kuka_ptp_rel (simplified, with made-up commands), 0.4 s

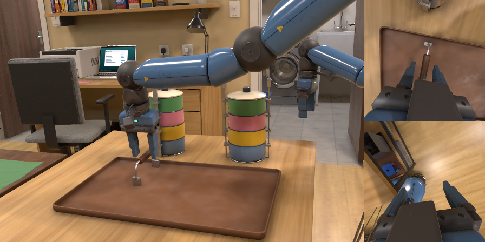R joints 20 -1 110 0 -109 -20, 400 -332 69, 0 0 -100, 0 -100 0, 94. L joints 10 44 42 10 -86 -88, 673 280 74, 4 -17 -98, -97 -23 0, 46. Torso joints 673. Base. Camera 28 1068 436, 53 -81 -27, -84 -54 -5

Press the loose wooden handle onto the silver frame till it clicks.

L: PTP_REL {A1 0.04, A2 1.21, A3 -5.59, A4 0.24, A5 4.54, A6 -0.93}
L: GRIP(5.7)
